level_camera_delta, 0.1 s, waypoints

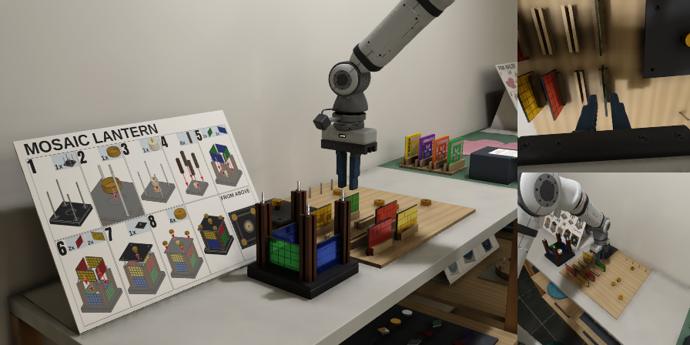R 185 327 1193, 0 100 0, -74 0 67, 18. Camera 423, -1 24 97, 100 2 0

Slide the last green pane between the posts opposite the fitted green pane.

R500503500500499500500
